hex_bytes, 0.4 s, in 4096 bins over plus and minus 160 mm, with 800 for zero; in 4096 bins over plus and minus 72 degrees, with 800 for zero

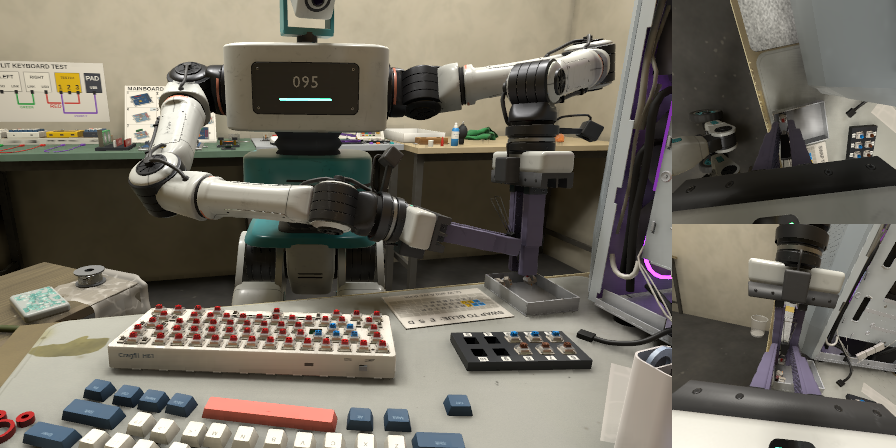R 248 200 612, 96 23 13, 15 -11 -98, 26. L 280 233 613, 1 99 -12, 16 -12 -98, 16. Base. Camera 270, 0 27 96, 100 -1 0

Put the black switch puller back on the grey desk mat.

8007FF8007F3800803FFF800800800800800800FF1800800800
